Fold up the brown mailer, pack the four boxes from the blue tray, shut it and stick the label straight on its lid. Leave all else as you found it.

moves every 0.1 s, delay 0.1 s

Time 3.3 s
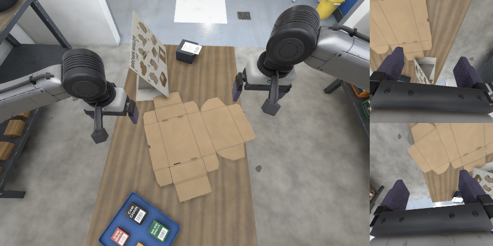C565 R547598315500600500400500504094e617562274 L451612305500600500400500504094e376576273 E502565

R500482500e500481500 L500482500e500481500
R500485500e500483500 L500485500e501483500
R500490500e500486500 L500490500e501486500
R500495500 L500495500
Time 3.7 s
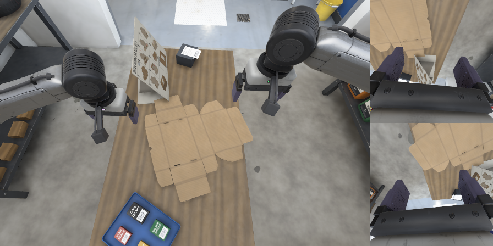C565 R547599315500600500400500504094e617563274 L451613305500600500400500504094e376577273 E502565

L500498500
hold
hold
hold
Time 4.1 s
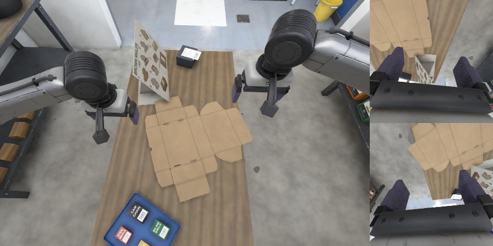C565 R547600315500600500400500504094e617563274 L451614305500600500400500504094e376577273 E502565

hold
B504500496
B515500485
B531500469
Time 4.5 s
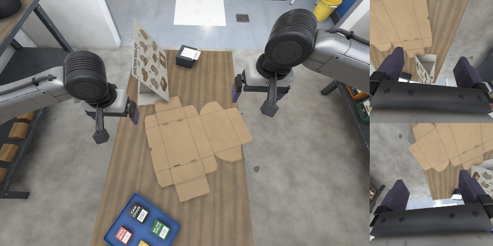C565 R547600315500600500400500504094e617563274 L451614304500600500400500504094e376576272 E502565

B543501457
B545502454
B538503461
B524503476
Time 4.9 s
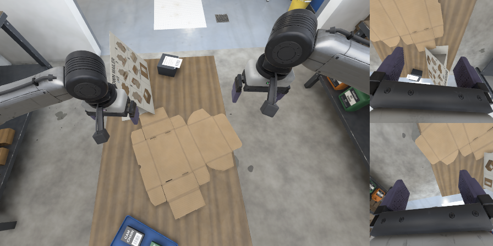C565 R547599315500600500400500504094e616563273 L451613305500600500400500504094e375577268 E502565

hold
hold
hold
hold
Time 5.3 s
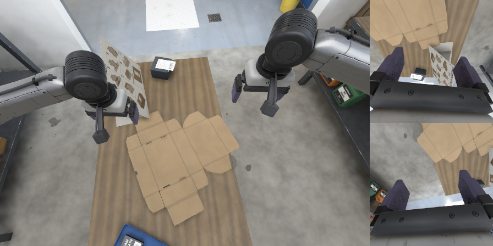C565 R547600315500600500400500504094e617563274 L451614305500600500400500504094e376576273 E502565

hold
hold
hold
E502506
